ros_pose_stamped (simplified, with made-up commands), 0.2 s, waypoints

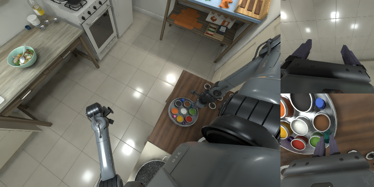R 49 -514 73, 0 0 -100, 20 -98 0, 17. L 462 33 149, 0 0 -100, 0 100 0, 94. Base. Camera 199 -40 940, 25 -26 -93, -72 -69 0
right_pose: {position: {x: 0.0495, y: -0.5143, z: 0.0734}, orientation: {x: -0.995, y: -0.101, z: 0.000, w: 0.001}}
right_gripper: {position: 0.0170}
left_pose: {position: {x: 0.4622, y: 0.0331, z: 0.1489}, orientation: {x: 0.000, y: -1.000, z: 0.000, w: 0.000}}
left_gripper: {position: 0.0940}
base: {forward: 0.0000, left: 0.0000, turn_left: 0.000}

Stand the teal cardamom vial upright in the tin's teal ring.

right_pose: {position: {x: 0.0492, y: -0.5142, z: 0.0629}, orientation: {x: -0.995, y: -0.101, z: 0.000, w: 0.000}}
right_gripper: {position: 0.0127}
base: {forward: 0.0000, left: -0.0001, turn_left: 0.000}
